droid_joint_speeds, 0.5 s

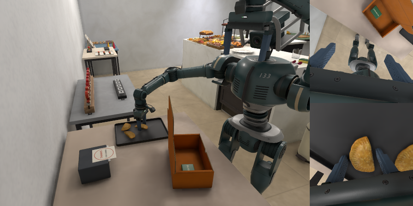R joints 71 57 -79 75 81 -82 -107, 516 -409 17, 1 0 -100, 83 56 1, 63. L joints 152 8 -130 48 -29 115 -148, 437 125 524, 0 0 -100, 0 -100 0, 110. Torso joints 502. Base. Camera 1015 470 657, -51 -74 -44, -82 58 -3

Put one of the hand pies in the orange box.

[0.00, 0.00, 0.00, 0.00, 0.00, 0.00, 0.00, 0.62, 0.00, 0.00, 0.00, 0.00, 0.00, 0.00, 0.00, 0.00, 0.000, 0.000, 0.000, 0.000]
